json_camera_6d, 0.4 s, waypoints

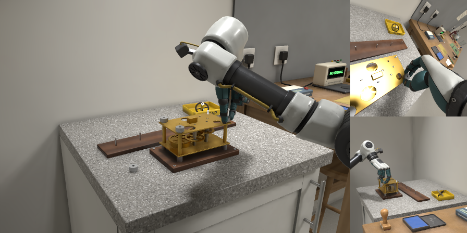R 128 -1 781, 0 95 32, 40 -29 87, 13, tips 15 33 124, 24 62 125, 6 61 124, -10 42 56, -22 41 51. Base. Camera 1227, 0 -95 -32
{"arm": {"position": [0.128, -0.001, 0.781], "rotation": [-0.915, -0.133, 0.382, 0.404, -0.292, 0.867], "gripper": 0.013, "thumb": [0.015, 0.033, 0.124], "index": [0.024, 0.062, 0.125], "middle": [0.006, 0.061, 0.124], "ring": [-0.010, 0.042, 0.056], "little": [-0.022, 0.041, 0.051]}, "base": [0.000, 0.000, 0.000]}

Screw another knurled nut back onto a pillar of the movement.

{"arm": {"position": [0.130, -0.002, 0.782], "rotation": [-0.938, 0.110, -0.330, -0.348, -0.300, 0.888], "gripper": 0.020, "thumb": [0.016, 0.030, 0.124], "index": [0.023, 0.064, 0.125], "middle": [0.006, 0.064, 0.124], "ring": [-0.009, 0.042, 0.056], "little": [-0.021, 0.041, 0.051]}, "base": [0.000, 0.000, 0.000]}
